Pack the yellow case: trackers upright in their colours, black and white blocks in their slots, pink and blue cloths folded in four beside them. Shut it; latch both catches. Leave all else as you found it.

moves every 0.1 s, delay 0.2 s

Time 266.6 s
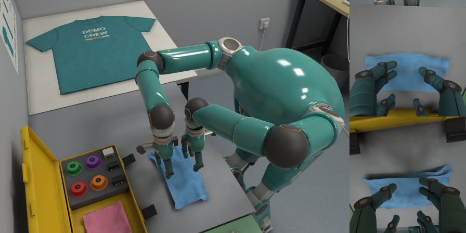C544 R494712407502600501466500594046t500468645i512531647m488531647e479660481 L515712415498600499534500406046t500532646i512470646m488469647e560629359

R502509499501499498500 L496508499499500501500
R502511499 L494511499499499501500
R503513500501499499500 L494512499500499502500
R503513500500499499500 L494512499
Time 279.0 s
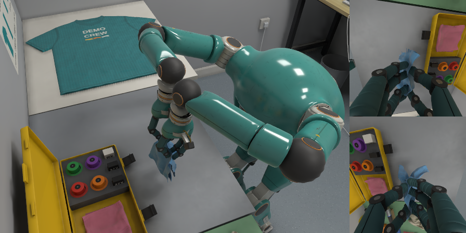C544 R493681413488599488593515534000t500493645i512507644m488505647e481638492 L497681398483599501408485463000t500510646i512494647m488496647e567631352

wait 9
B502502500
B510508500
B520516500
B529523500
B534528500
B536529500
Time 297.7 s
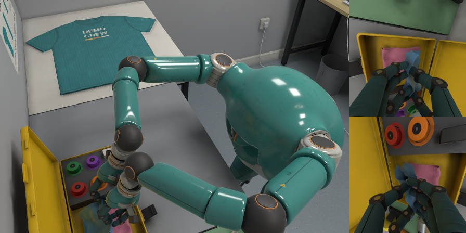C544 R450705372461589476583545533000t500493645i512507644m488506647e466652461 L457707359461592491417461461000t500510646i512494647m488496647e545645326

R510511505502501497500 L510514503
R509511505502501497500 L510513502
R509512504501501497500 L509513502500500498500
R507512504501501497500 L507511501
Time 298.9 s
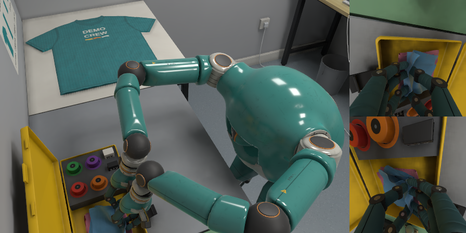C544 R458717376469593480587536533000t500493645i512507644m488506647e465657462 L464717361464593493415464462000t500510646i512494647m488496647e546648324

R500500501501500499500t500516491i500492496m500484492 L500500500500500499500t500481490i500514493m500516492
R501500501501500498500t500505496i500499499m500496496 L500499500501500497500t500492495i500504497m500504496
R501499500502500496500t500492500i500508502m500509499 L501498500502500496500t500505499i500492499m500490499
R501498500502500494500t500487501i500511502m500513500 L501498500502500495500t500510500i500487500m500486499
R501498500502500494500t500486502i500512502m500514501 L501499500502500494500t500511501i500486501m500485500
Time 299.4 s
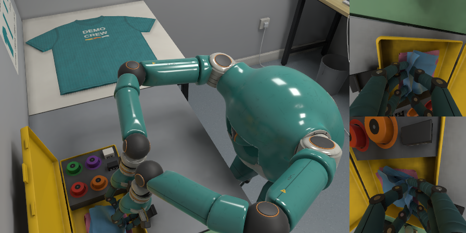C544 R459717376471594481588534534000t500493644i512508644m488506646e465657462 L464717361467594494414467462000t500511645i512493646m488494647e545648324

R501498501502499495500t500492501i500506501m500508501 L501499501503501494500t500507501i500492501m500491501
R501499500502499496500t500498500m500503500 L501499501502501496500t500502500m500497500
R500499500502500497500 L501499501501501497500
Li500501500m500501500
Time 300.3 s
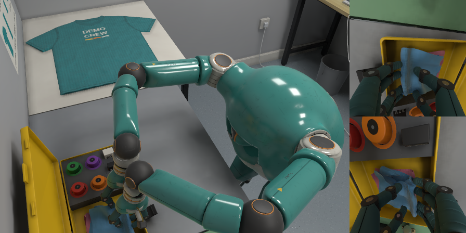C544 R459716376482597485591523536023t500480645i512519647m488519646e465658460 L465716362477597498410478462022t500520645i512482647m488481646e543649326

R502496501 L502495500501500499500
R503494502500500499500 L503494500
R503492502501500498500 L504493501501500499500
R503491502 L504491501501500498500
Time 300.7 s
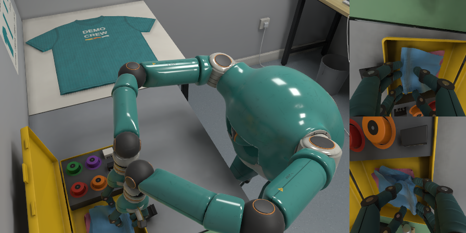C544 R460714377483597485591522536023t500480645i512519647m488519646e465657461 L465714362477597499410479462022t500520645i512481647m488481646e544648325

R503490503501500498500 L504490500500500498500
R502489503501500498500 L503489499500500498500
R500487503502500499500 L502487499500500497500
R499485503502500499500 L501485497500500497500
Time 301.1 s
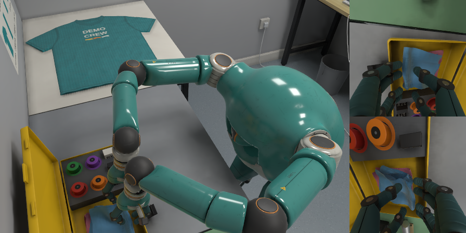C544 R461710378486598487592518536023t500480645i512519647m488519646e465655461 L467710362480598499410481462022t500520645i512481647m488481646e544646326

R498484504502500498500 L502484496499500497500
R497484506502500498500 L502483494499500497500
R495483506503499498500 L501483493500500497500
R495483507503500498500 L501483492500500497500
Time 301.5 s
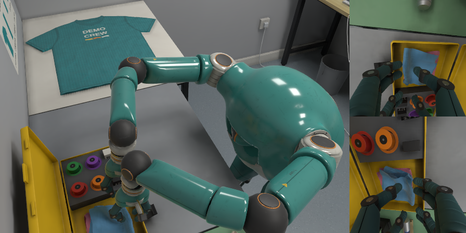C544 R460703380488599490592515537023t500480645i512519647m488519646e466652461 L468703360485599499409485462022t500520645i512481647m488481646e544643327

R496484506502500499500 L502484492499500497500
R496486506502500499500 L502487493
R496490505502500499500 L501491495499500498500
R498494503 L500493496
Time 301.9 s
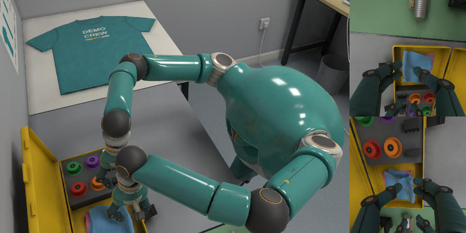C544 R459696383490599493592512537023t500480645i512519647m488519646e467648461 L469696357488599498408488462022t500520645i512481647m488481646e545641328

hold
R500499500
hold
hold
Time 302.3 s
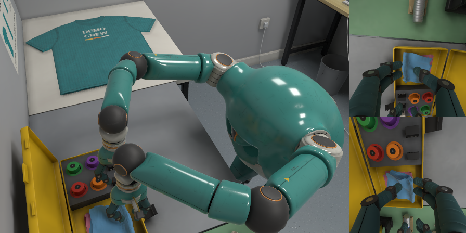C544 R458694384491599494592511538023t500480645i512519647m488519646e467648462 L469695356490599497408489462022t500520645i512481647m488481646e544640328

R499502499t500495500i500505500m500505500 L503501501500500501500t500504500i500496500m500495500
R498504497501500499500t500493500i500507500m500507500 L506501503499500503500t500513500i500487500m500487500e508494496
R497508495e502501494 L510501506498500505500t500518500i500482500m500482500
R496511494501500498500 L514501509497500508500
R494513492501500498500 L518501511495500510500
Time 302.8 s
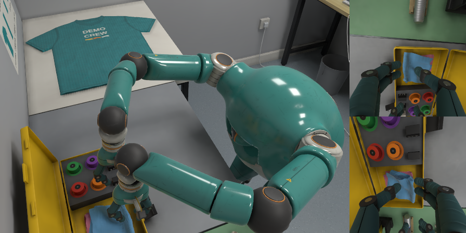C544 R458696383492600495592509538032t500475645i512524647m488524646e467648460 L470695357487599496408486462038t500528646i512473647m488474647e548638326

R493516491502500498500 L520503513495499511500m500496500
R493516490502500498500 L520505514495499511500
R493516490501500497500 L519506514496500510500
R493517490501500497500 L517508515496500510500
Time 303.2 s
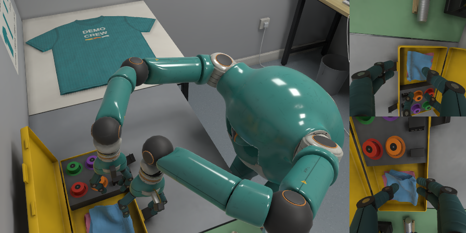C544 R455702379495600497592506538036t500473645i512526647m488526646e469652454 L478696361471595489412470463059t500539645i512462647m488463646e556636322

R494516491501500498500 L515510515496500509500
R495515493501500499500 L514512516497500508500
R496513495501500499500 L513513516497500508500
R497512496 L512513516497500508500
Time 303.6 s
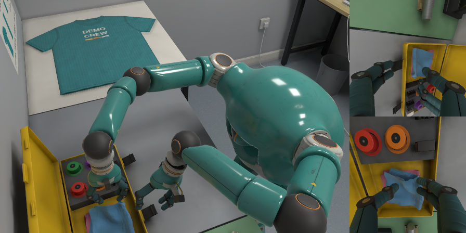C544 R452709375499600499593501538036t500473645i512526647m488526646e470656448 L485699368458589484418455465060t500539645i512462647m488462647e558635320

R498511498 L512512515497500508500e492499506
R500510499 L510511514497500507500
R500509500 L508509512498500506500
R500510500 L506507508499500504500
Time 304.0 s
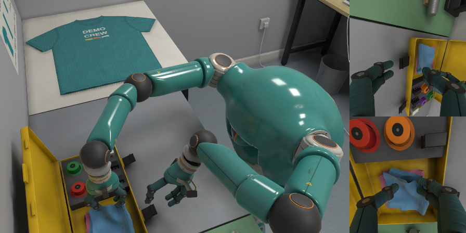C544 R451714374500600500593500538036t500473645i512526647m488526646e471659446 L491705374447582480424443467060t500539645i512462647m488462647e554636322

R500509500 L504504505499500502500
R500508500 L502502502
R500507500
R500505499
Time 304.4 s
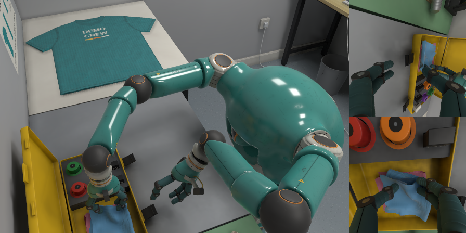C544 R451718374500600500593500538036t500473645i512526647m488526646e470661447 L493707378443579478428439469060t500539645i512462647m488462647e552637324

R500503499
R500502500
hold
hold
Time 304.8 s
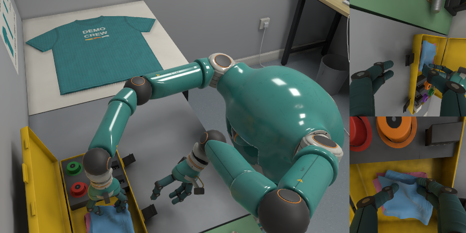C544 R451720373500600500593500538036t500473645i512526647m488526646e471662446 L493707378443579478428439469060t500539645i512462647m488462647e552637324

hold
R500501500
R500502500
R500503500
R500503500
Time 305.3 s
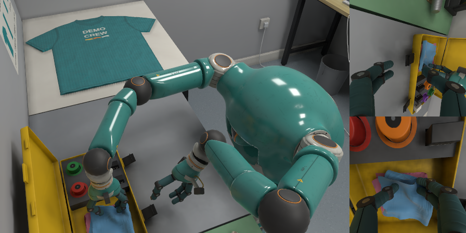C544 R452721374500600500593500538036t500473645i512526647m488526646e470662447 L493707378443579478428439469060t500539645i512462647m488462647e552637324

hold
hold
R500500500t500495500i500505500m500506501
R500497500t500493500i500509500m500509501
R500494500i500509500m500510501
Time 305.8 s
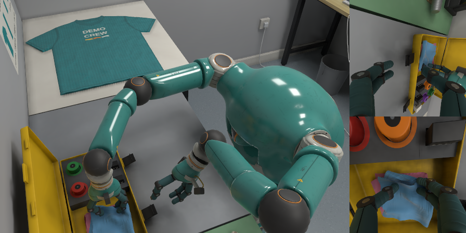C544 R452721374500600500593500538038t500472645i512527647m488526646e470662447 L493707378443579478428439469060t500539645i512462647m488462647e552637324

R500491500i500505500m500508500
R500487500i500501500m500504500
R500484500i500499500m500499499
R499482500500500501500m500497500
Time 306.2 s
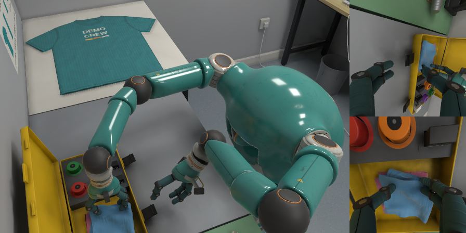C544 R452717374500600500593500538052t500466645i512534647m488536647e471660447 L493707378443579478428439469060t500539645i512462647m488462647e552637324

R498480501499500503500
R496478502498500505500i500499500
R495476503497500507500
R495474503497499508500
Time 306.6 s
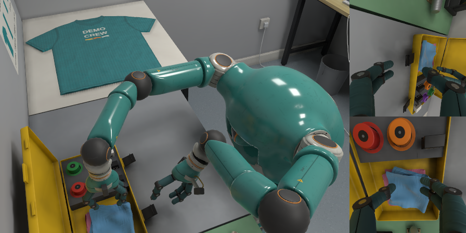C544 R450708374496600498592505538050t500466645i512534647m488533647e471655448 L493707378443579478428439469060t500539645i512462647m488462647e552637324

R495473503497499509500
R494473503497500509500
R494473503497500509500
R495477503497500508500
